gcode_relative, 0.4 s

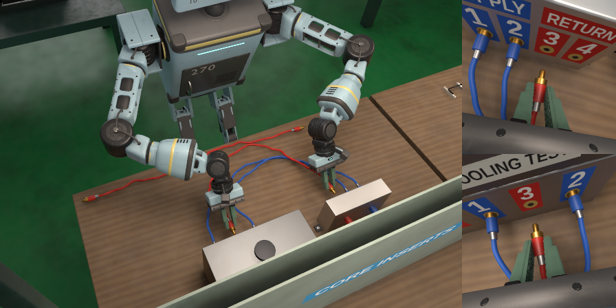R 630 -162 893, 57 -2 -82, -2 -100 1, 16. L 625 215 891, 56 2 -83, 4 -100 1, 16. Base. Camera 1114 -409 2015, -53 26 -81, 40 92 3

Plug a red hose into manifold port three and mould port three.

T1 G91 G1 X5.2 Y0.2 Z-3.5 A0.4 B-0.1 C1.4 S0.0
T2 G91 G1 X6.3 Y-0.2 Z-3.0 A0.0 B0.0 C-1.4 S0.0
